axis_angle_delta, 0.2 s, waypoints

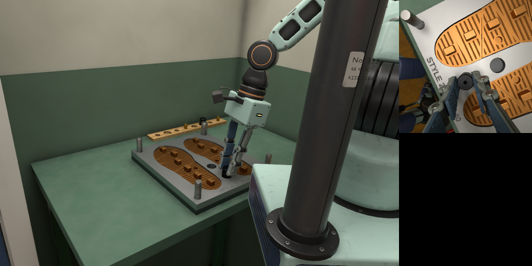R 295 177 913, -9 20 -98, 89 46 1, 25. Base. Camera -376 280 1284, 92 -3 -39, -1 -100 5

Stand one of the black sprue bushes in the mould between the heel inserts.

position: 0.0 0.0 -0.8; rotation: -0.81 -0.57 -0.17 0.1; gripper: 1.4
base: 0.0 0.0 0.0
